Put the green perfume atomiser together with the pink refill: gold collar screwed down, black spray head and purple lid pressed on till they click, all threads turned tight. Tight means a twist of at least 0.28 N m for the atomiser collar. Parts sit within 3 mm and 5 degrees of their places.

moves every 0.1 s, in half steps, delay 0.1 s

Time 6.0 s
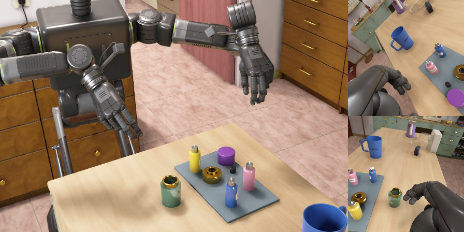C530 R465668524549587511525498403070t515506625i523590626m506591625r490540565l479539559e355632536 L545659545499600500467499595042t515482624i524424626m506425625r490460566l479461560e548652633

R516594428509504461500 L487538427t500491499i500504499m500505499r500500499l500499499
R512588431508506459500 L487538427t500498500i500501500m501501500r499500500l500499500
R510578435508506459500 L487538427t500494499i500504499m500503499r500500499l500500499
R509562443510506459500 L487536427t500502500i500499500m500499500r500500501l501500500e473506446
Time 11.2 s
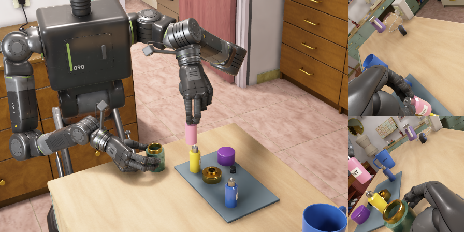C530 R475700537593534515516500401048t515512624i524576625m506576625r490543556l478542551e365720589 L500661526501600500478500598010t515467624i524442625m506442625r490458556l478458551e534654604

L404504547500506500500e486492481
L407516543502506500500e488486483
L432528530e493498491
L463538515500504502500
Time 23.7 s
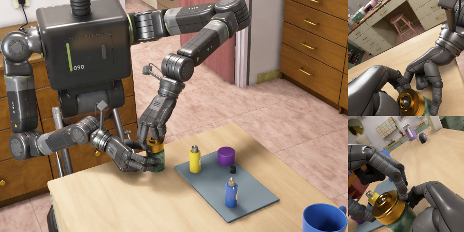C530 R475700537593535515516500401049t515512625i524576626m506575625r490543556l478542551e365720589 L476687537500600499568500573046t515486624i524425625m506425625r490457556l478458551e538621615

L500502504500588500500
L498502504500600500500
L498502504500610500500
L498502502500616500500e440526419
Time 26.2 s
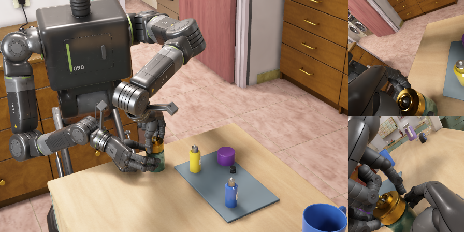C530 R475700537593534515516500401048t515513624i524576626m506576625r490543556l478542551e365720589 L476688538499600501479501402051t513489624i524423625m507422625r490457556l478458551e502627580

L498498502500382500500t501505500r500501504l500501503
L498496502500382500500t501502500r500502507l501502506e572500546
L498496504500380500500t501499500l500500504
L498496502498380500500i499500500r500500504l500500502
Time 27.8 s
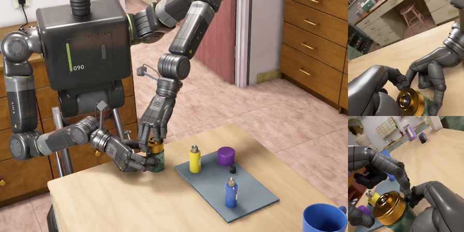C530 R475700537593534515516500401048t515512624i523576625m506576625r490543556l478542551e365720589 L476688538501600500549500587062t515492624i523415625m507415625r490460566l478461559e522595613

L498498500500462500500e489494495
L498496500500462500500e504508496
L498498500500442500500e523534488
L498498498500416500500e528556471
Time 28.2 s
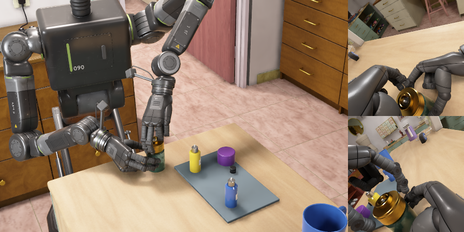C530 R475700537593535515516500401048t515512624i523576625m506576625r490543556l478542551e365720589 L476688538501600500524500597062t515492624i523415625m507415625r490460566l478461559e520593613

L500496498498396500500e514566453
L500496500498386500500
L500498500500382500500
L498496500500380498500
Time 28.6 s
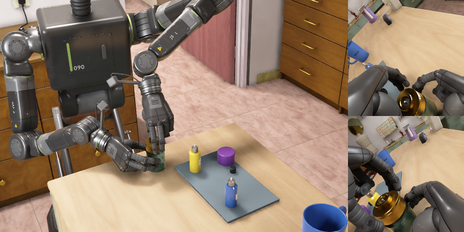C530 R475700537593535515516500401048t515512624i523576625m506576625r490543556l478542551e365720589 L477688537500600500460500592062t515492624i523415625m507415625r490460566l478461559e522603605

L498500502502380498500
L498500504502382500500e434528438
L500500504502380500500
L500500504502382500500
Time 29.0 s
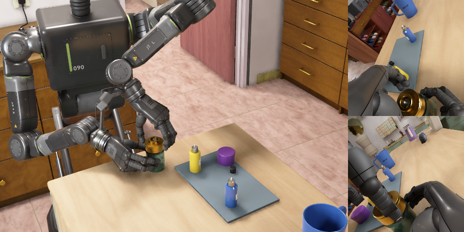C530 R475700537593534515516500401048t515512624i523576625m506576625r490543556l478542551e365720589 L477687537500600500406500533062t515492624i523415625m507415625r490460566l478461559e507605591

L500498504502382500500e450532460
L498498504500384500500
L498496504500396498500e470526477
L499500506502418500500e453490488
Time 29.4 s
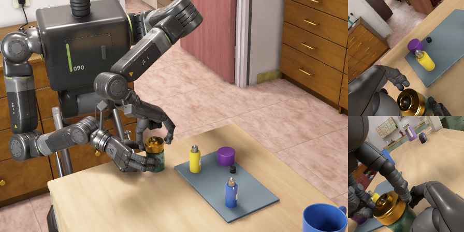C530 R475700537593534515516500401048t515512624i523576625m506576625r490543556l478542551e365720589 L477687537500600501412500453062t515492624i523415625m507415625r490460566l478461559e498612583

L500498504500444500500e444464497
L500494500
hold
hold
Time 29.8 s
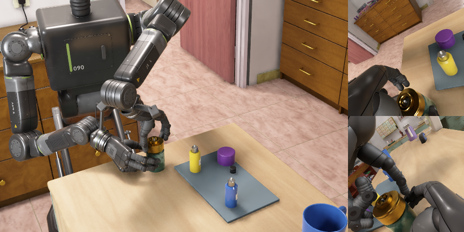C530 R475700537593534515516500401048t515512624i523576625m506576625r490543556l478542551e365720589 L477688538500600501438501421062t515492624i523415625m507415625r490460566l478461559e490609582

L502498502500500500500
L500498504t500497500i500503500m499503500
L498496504498500500500t500491500i500508500m499508500
L497496506498506500500t500487500i500512500m500512500
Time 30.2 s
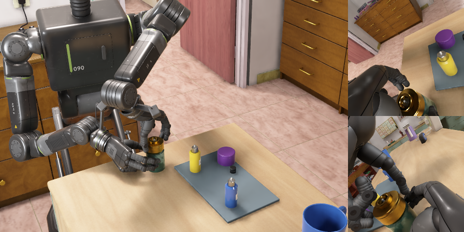C530 R475700537593534515516500401048t515512624i523576625m506576625r490543556l478542551e365720589 L477687538500600501438501421061t515492624i523416625m507416625r490460566l478461559e490609582

L498496504498522500500t500493500i500512500m500512500e499486506
L498498504500542500500t500497500i500499500m500500499
L500498502500574500500t500488498i500501499m500501498r500499498l500499498e515486511
L500502502500600500500t501479497i499504499m500504498r500500497l501500497e546496518
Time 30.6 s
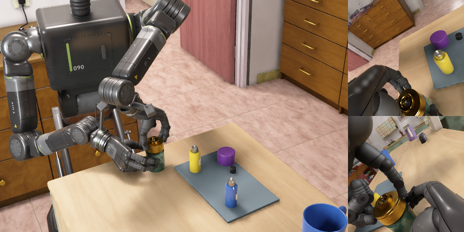C530 R475700537593534515516500401048t515512624i523576625m506575625r490543556l478542551e365719589 L477687538500600500428500431049t515488625i524424626m506424626r490460566l478461559e490607583

L502498500500614500500t500480497i499507499m500507498r500500497l501499497e570506524
L502498500500618500500t500479496i499511498m500511498r500500497l501499498e583514529
L502498500498618500500r500500497l501499498e588512538
L500498500498616500500r500500497l500500498
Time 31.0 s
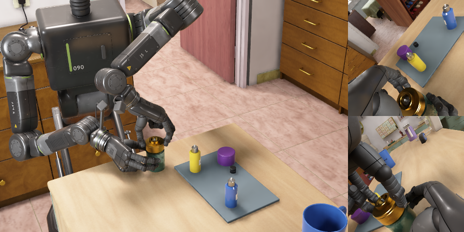C530 R475700537593534515516500401049t516512624i523576625m506575625r490543556l478542551e365720589 L477687538499600501400499497047t516485624i523423625m506423625r490460562l479460556e501607587

L498498500500616500500i499510499r500500497l500500498
L498498500500618500500m500509498l500500498e580498563
L498498502500620500500t499479496r500499497l500499498
L498498502498618500500e583516575
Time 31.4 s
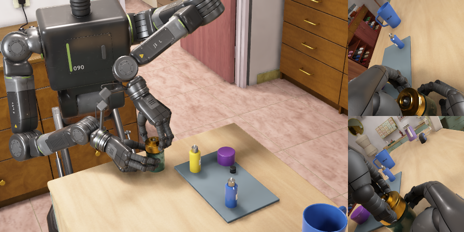C530 R475700537593534515516500401048t516512624i523576625m506575625r490543556l478542551e365720589 L476688537500600501428499570047t516485624i524424625m506423625r490460559l479460553e517607597

L498500502498612502500
L498500500500606502500r499499499l500499499e560524561
L498500502500594500500
L498500502500582500500
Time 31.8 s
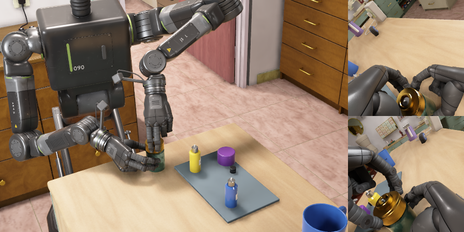C530 R475700537593535515516500401048t516512624i523576625m506575625r490543556l478542551e365720589 L476688538500600501499499600047t515485624i524424625m506423625r490459557l478459552e532611611

L498500502500574502500t501479496r500498499
L498498500498572502500e527550512
Rt501513499i501495500m499494499 L498498500498572500500e528580501
L498500500500572500500e523598492
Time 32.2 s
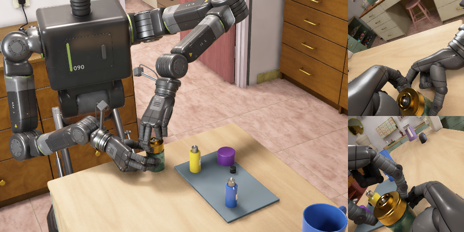C530 R475700537593535515516500401048t516512624i523576625m506575625r490543556l478542551e365720589 L476688538500600501550499587047t514485624i524424625m506423625r490457556l478458551e537617615

L498500502500578500500e510604479
L498498502500592500500e493598465
L496500502500606498500
L496500502500616500500
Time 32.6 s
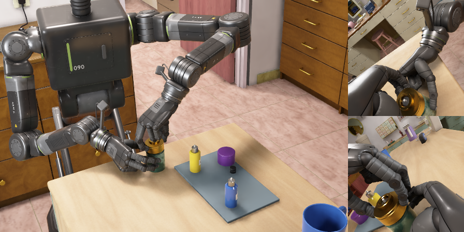C530 R475700537593535515516500401048t515512624i525576626m505576625r490543556l478542551e365719589 L476688538500600500587500549047t515485624i524424625m506423625r490457556l478458551e539636612

L496500502500618500500
L496500504500620500500e428508416
L496500504500620498500e418488417
L496500502500620496500
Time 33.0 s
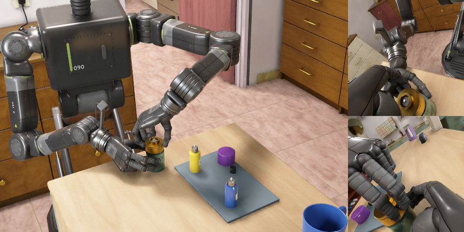C530 R475700537593535515516500401048t515512624i525576626m505575625r490543556l478542551e365720589 L476688538499600500596501472047t515485624i524424625m506423625r490457556l478458551e529643597

L498500502500618496500e414480436
L498500502500620498500e415456446
L500500502500618496500e420436457
L500500502498618496500e431438468
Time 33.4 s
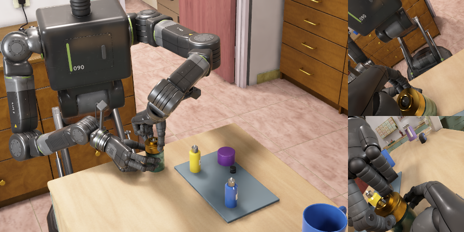C530 R475700537593535515516500401048t515512624i525575626m505575625r490543556l478542551e365720589 L476688538498600500545500411047t515486624i524424625m506424625r490457556l478458551e513638584

L500500502498614496500e446446481
L502500502500594496500
L502500502500570496500e480476496
L502500502500540496500
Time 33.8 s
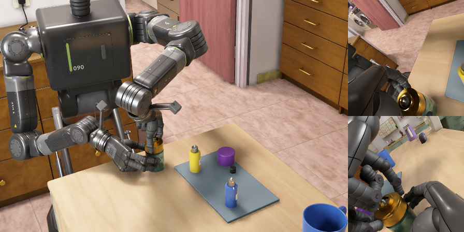C530 R475700537593534515516500401048t515512624i525575626m505575625r490543556l478542551e365720589 L476688538499600500473500404047t516486624i524424625m507424625r490457556l478458551e502628580

hold
hold
L500498502498500498500t500479496i499508498
Rt503513499i498495499m501495499 Lt500490499i500504499m500504499
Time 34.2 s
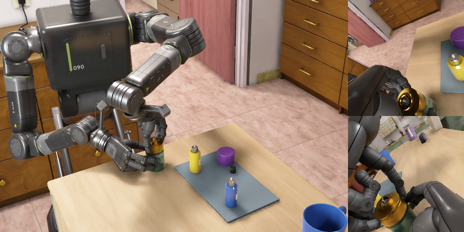C530 R475700537593534515516500401048t515511624i525575626m505575625r490543556l478542551e365719589 L476688538499600501456500410047t516486624i524424625m507424625r490457556l478458551e501627580

L500500502498496498500t500501500i500500501m500500501
L500498502498482498500i500499500m500499500
L500498500498464498500t499501500i500499500m500498500
L502498500498432496500t499501500i500498500m500498500e510512501
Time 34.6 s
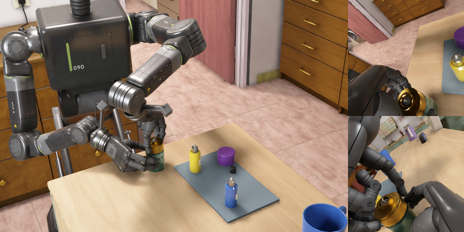C530 R475700537593534515516500401048t515512624i523575626m506575625r490543556l478542551e365719589 L476688538499600500463500407050t516488624i524423626m507423625r490457556l478458551e502627580

L502498502500402498500t500503500i500497500m500497500
L500498502500386498500t500505500i499492500m500493500r500500503l500500502e542514518
L500496502500382500500i500494500r500502506l501502505e555504527
L498496500500384500500t500501500i500496500r500501504l500501503
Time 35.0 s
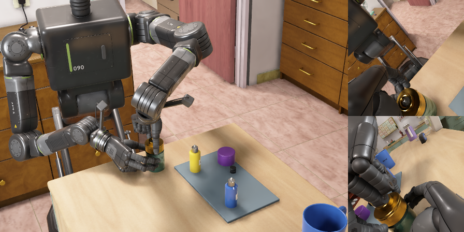C530 R475700537593535515516500401048t515512624i523575626m506575625r490543556l478542551e365720589 L476689538500600500529500404060t515492624i524417626m507417625r490457558l478458552e507630582

L500496500500382500500r500502505l501502505e579498555
L498498502498382500500r500501504e582488563
L500496500498380500500r500502503
L498496500498382500500r500500502l500500502e574476580
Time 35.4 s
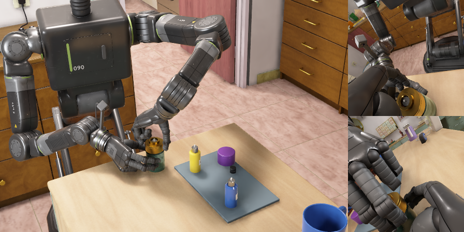C530 R475700537593535515516500401048t515512624i523575626m506575625r490543556l478542551e365720589 L476688538501600500589500455062t515492624i524415626m507415625r490459564l479461558e521629592

L500498500500382500500r500500502
L498498500498384500500l500500501e545448576
Rt502514498i500495499 L498498500498388500500
L498496500498396498500e494406547
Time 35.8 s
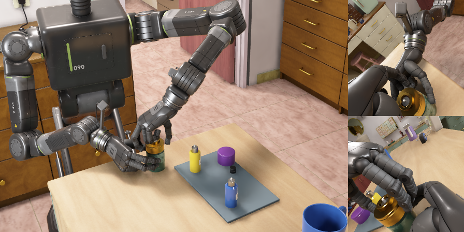C530 R475700537593535515516500401048t515512624i523575626m506575625r490543556l478542551e365719589 L476689538500600501594500534062t515492624i524415626m507415625r490460566l479461560e533622607

L496496500500404498500
L496496500498414500500
L498496502498436500500e425400497
L500496504500452500500e456448498
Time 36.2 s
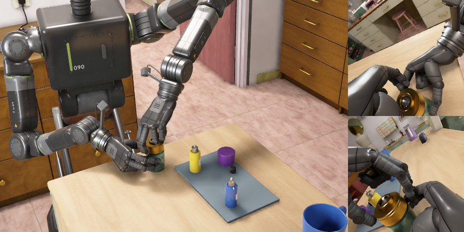C530 R475700537593534515516500401048t515512624i524576626m506575625r490543556l478542551e365719589 L476688537500600500555500583062t515492624i524415626m507415625r490460566l479461560e526601612

L500498502500460500500e480480498
L500498500500460500500e486490495
L498498500500462500500e493498495
L498498500500454500500e509516493
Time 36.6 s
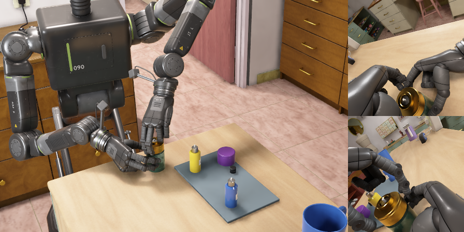C530 R475700537593535515516500401048t515512624i524576626m506575625r490543556l478542551e365719589 L476688538500600501530499595062t515492624i524415626m507415625r490460566l479461560e520593612

L498498500500430500500e527542486
L500496500498410500500e523562468
Rt503512499m500494498 L500496500498394500500e501556450
L500496502500384500500
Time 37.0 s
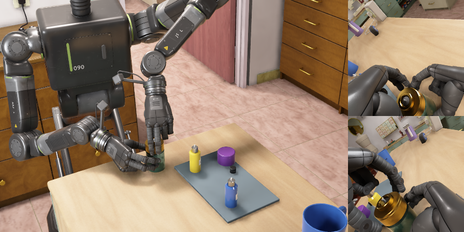C530 R475700537593535515516500401048t515512624i524576626m506575625r490543556l478542551e365720589 L477688537500600500480500598062t515492624i524415626m507415625r490460566l479461560e523600609

L498498502500384500500
L498498502502384498500e415496431
L498498504502380498500
L498498504502380500500e436534438
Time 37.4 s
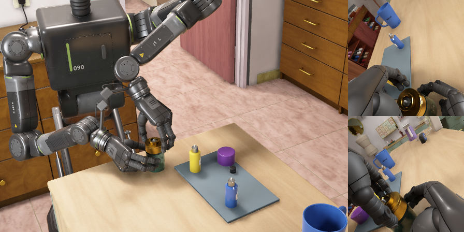C530 R475700537593535515516500401048t515512624i524576626m506575625r490543556l478542551e365720589 L477688537499600500416500554062t515492624i524415626m507415625r490460566l479461560e513603597

L498500504500382500500
L500500504502382500500
L498498504502384500500e450530462
L496498504500386500500
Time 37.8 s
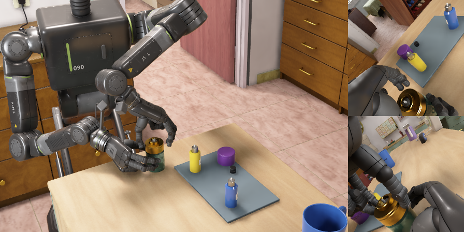C530 R475700537593535515516500401048t515512624i524576626m506575625r490543556l478542551e365720589 L477688538500600500403500475062t515492624i524415626m507415625r490460566l479461560e502610586

L496498504500402498500e456504482
Re500496500 L498498504500424500500e437468492
L500494502498456500500e442458499
hold
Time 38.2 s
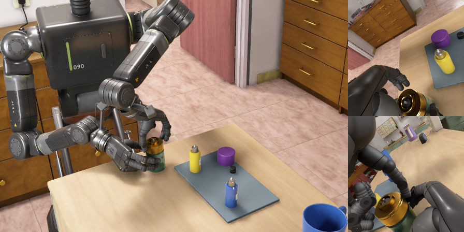C530 R475700537593534515516500401048t515512624i524576626m506575625r490543556l478542551e365719589 L477688538500600500436500423062t515492624i524415626m507415625r490460566l479461560e492610582

hold
L500498502
hold
Lt500494500i500505500m500505500
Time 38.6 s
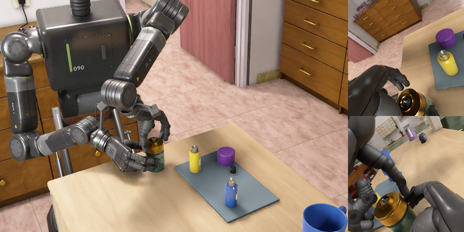C530 R475700537593535515516500401048t516512624i524576626m506575625r490543556l478542551e365720589 L477688538500600500439499421062t515492624i524415626m507415625r490460566l479461560e489608582

L498500502500502500500t500489500i500510500m500511500
L498500502500510500500t500488500i500511500m500512500
L498500502500528500500t500501500i500512500m500511500e514504503
L500498502500556500500t500496499i499500499m500500499
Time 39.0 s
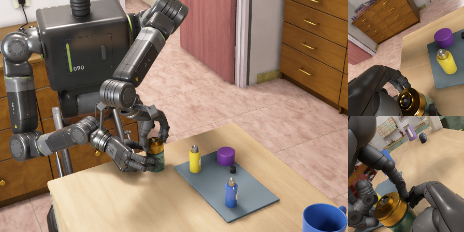C530 R475700537593534515516500401048t515512624i524575625m506575625r490543556l478542551e365720589 L476688538500600500435500424048t516486625i524423626m507423626r490460566l479461560e489608582

L500500500500586500500t500486498i499502499m499502498r500500497l500500498e529492513
L500500500500608500500t500476497i499504499m499504498l501500497e548492522
L500500500500616500500t500480497i499508499m500507498r500500497e572510524
L502498500500616500500t500479497i499511499m500510498r500500497l501499497e581508533
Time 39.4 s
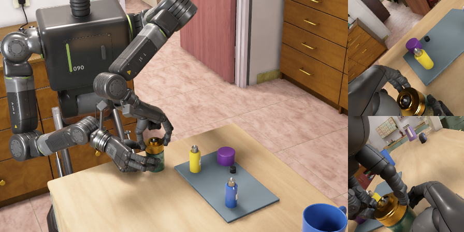C530 R475700537593534515516500401048t516512624i524575625m506575625r490543556l478542551e365720589 L476688538499600500403499475047t516484624i524422625m506423625r490460563l479461557e495606585

L502500500500616500500i499512498m500511497r500500497
L500498500498616500500r500500497l500500498
L498498500498616500500t500479496i499510498m500510498r500500497l500500498e574490558
L498500500500616500500
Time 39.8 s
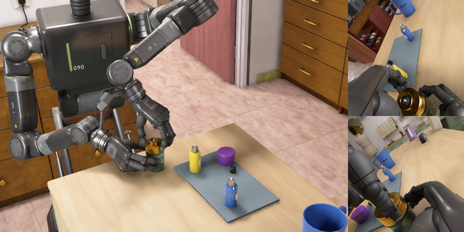C530 R475700537593534515516500401048t516512624i524576625m506575625r490543556l478542551e365720589 L476688537499600500415499553046t516485624i524424625m506424625r490460560l479460555e510607593

L498500500500616500500r500499497l500499498e581508569
L498500502500614500500
L498500502498608500500e566520564
L496500500498602500500r499499499l500499499
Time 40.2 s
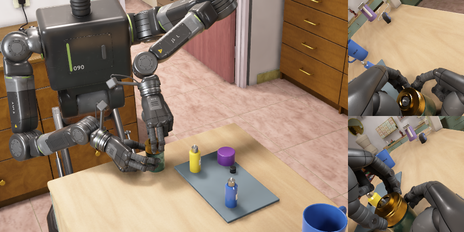C530 R475700537593535515516500401048t515512624i524575625m506575625r490543556l478542551e365720589 L476689538500600501479499598046t515485624i524424625m506424625r490459557l479459552e526608606

L496500502500588500500
L496500500500576500500
L496500500500572502500r500499499l500500499
L496498500498570502500e529564505
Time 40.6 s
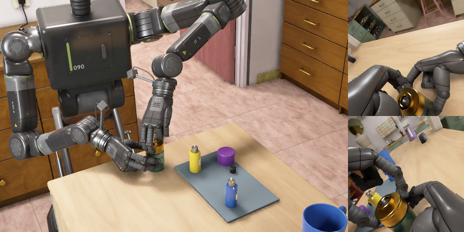C530 R475700537593535515516500401048t515512624i524575625m506575624r490543556l478542551e365719589 L476689538501600501537499593046t514485624i524424625m506424625r490458556l478458551e534611614

L496498500500570500500e534596501
L498500502500572500500e528606493
L498500502500576500500e508588481
L496500502500586500500
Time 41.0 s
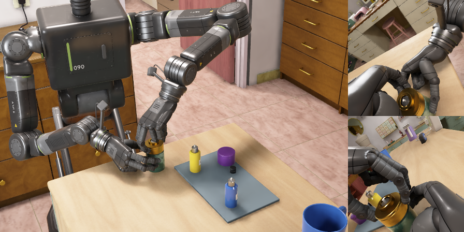C530 R475700537593535515516500401048t515512624i524575625m506575624r490543556l478542551e365719589 L476689537500600500576499565046t515485624i524424625m506424625r490457556l478458551e539626614

L494500503500596500500
L494500503500606500500
L496500504500614500500e445524425
L496500504500620500500
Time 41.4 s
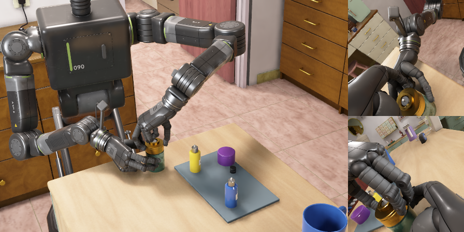C530 R475700537593535515516500401048t515512624i524575625m506575624r490543556l478542551e365719589 L476689538500600500600500504046t515485624i524424625m506424625r490457556l478458551e536638606

L496500502500620498500
L496500502502620498500e410500420
L496500504502620498500
L496500504500620498500e414472442
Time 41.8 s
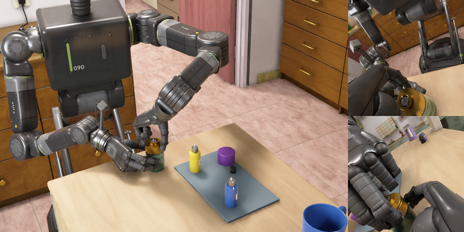C530 R475700537593535515516500401048t515512624i524575625m506575624r490543556l478542551e365720589 L476689538499600499572500430046t515485624i524424625m506424625r490457556l478458551e521640590

L498500504500620498500e419454453
L500500502500618496500e429446466
L500500502500614496500e442450477
L500500502500598496500
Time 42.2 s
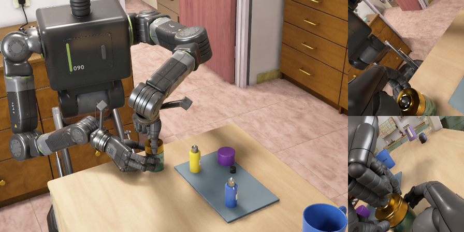C530 R475700537593535515516500401048t515512624i524575625m506575624r490543556l478542551e365720589 L476689538498600499499499400046t516485624i524424625m506424625r490457556l478458551e507633581

L500500502502572496500e478476496
L500500502500542496500
L500500502500518496500
hold
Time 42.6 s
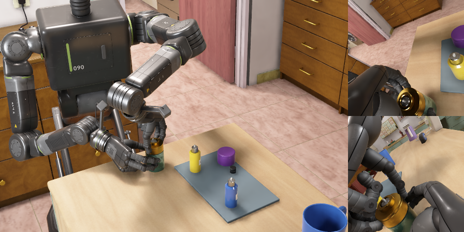C530 R475700537593534515516500401048t515512624i524575625m506575624r490543556l478542551e365720589 L476689538499600500457499410046t516485624i524424625m506424625r490457556l478458551e502627580

hold
Lt499484497i499507499m501507498
L500500502500496498500t500494500i500502500m500502500
L500500502500482498500t500501500i500499500m500499500
L498500502500464498500t500501500i500499500
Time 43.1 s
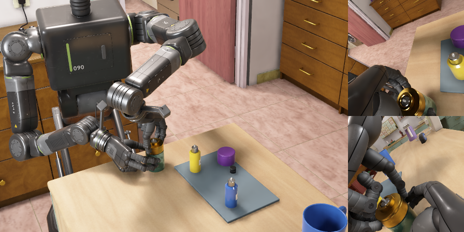C530 R475700537593534515516500401048t515512624i524575625m506575624r490543556l478542551e365720589 L476689538499600500458500409048t516486624i524423625m506424625r490457556l478458551e501627580

L498500502498430498500t500501500i500498500m500498500e512514503
L500498502498400498500t500502500i500498500m500497500
L502496502500384498500t501505500i500494500m500493500r500501502l500501501e544512520
L500498502500380498500t500505500i500494500m500493500r500503503
